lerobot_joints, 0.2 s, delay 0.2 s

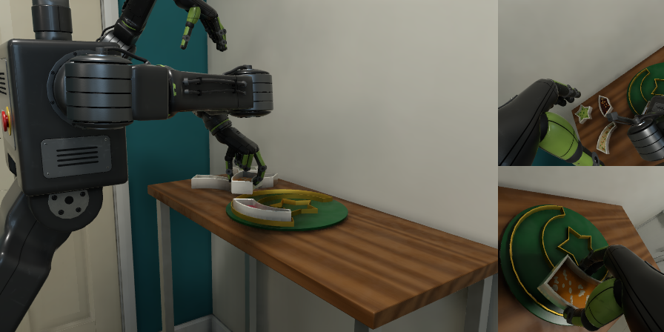R joints 88 -11 -97 73 63 -108 132, 475 83 85, -1 1 -100, 64 -77 -1, 53, tips 15 13 124, 24 81 125, 6 81 126, -10 43 56, -22 42 51. L joints 109 44 -54 104 82 -115 54, 433 212 426, 0 0 -100, -100 0 0, 96, tips 15 12 123, 21 -106 124, 4 -106 125, -13 -107 122, -28 -104 102. Torso joints 433. Base. Camera -138 -883 360, 53 82 -21, 84 -55 0
{"right_j1.pos": 87.9, "right_j2.pos": -11.3, "right_j3.pos": -96.8, "right_j4.pos": 72.9, "right_j5.pos": 63.4, "right_j6.pos": -108.4, "right_j7.pos": 131.6, "right_grip.pos": 55, "right_thumb_x.pos": 15.4, "right_thumb_y.pos": 13.1, "right_thumb_z.pos": 124.4, "right_index_x.pos": 23.6, "right_index_y.pos": 81.5, "right_index_z.pos": 125.2, "right_middle_x.pos": 6.0, "right_middle_y.pos": 81.1, "right_middle_z.pos": 125.7, "right_ring_x.pos": -10.5, "right_ring_y.pos": 42.6, "right_ring_z.pos": 55.6, "right_little_x.pos": -22.2, "right_little_y.pos": 42.0, "right_little_z.pos": 50.8, "left_j1.pos": 109.3, "left_j2.pos": 44.0, "left_j3.pos": -54.0, "left_j4.pos": 103.9, "left_j5.pos": 82.3, "left_j6.pos": -115.5, "left_j7.pos": 54.0, "left_grip.pos": 100, "left_thumb_x.pos": 15.0, "left_thumb_y.pos": 12.0, "left_thumb_z.pos": 123.1, "left_index_x.pos": 21.1, "left_index_y.pos": -105.6, "left_index_z.pos": 124.2, "left_middle_x.pos": 4.0, "left_middle_y.pos": -106.2, "left_middle_z.pos": 125.3, "left_ring_x.pos": -12.6, "left_ring_y.pos": -106.9, "left_ring_z.pos": 121.5, "left_little_x.pos": -28.2, "left_little_y.pos": -104.4, "left_little_z.pos": 102.2, "t1.pos": 432.6, "forward.pos": 0.0, "left.pos": 0.0, "turn_left.pos": 0.0}

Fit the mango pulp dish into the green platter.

{"right_j1.pos": 86.8, "right_j2.pos": -10.7, "right_j3.pos": -97.2, "right_j4.pos": 73.4, "right_j5.pos": 62.1, "right_j6.pos": -106.9, "right_j7.pos": 132.6, "right_grip.pos": 40, "right_thumb_x.pos": 17.4, "right_thumb_y.pos": 42.1, "right_thumb_z.pos": 118.6, "right_index_x.pos": 22.6, "right_index_y.pos": 67.5, "right_index_z.pos": 123.2, "right_middle_x.pos": 5.5, "right_middle_y.pos": 65.2, "right_middle_z.pos": 122.3, "right_ring_x.pos": -10.7, "right_ring_y.pos": 42.8, "right_ring_z.pos": 55.4, "right_little_x.pos": -21.7, "right_little_y.pos": 42.0, "right_little_z.pos": 50.7, "left_j1.pos": 109.3, "left_j2.pos": 44.0, "left_j3.pos": -54.0, "left_j4.pos": 103.9, "left_j5.pos": 82.3, "left_j6.pos": -115.5, "left_j7.pos": 54.1, "left_grip.pos": 100, "left_thumb_x.pos": 15.0, "left_thumb_y.pos": 12.0, "left_thumb_z.pos": 123.1, "left_index_x.pos": 21.1, "left_index_y.pos": -105.6, "left_index_z.pos": 124.2, "left_middle_x.pos": 4.0, "left_middle_y.pos": -106.2, "left_middle_z.pos": 125.3, "left_ring_x.pos": -12.6, "left_ring_y.pos": -106.9, "left_ring_z.pos": 121.5, "left_little_x.pos": -28.2, "left_little_y.pos": -104.4, "left_little_z.pos": 102.2, "t1.pos": 432.6, "forward.pos": -0.1, "left.pos": 0.0, "turn_left.pos": 0.0}
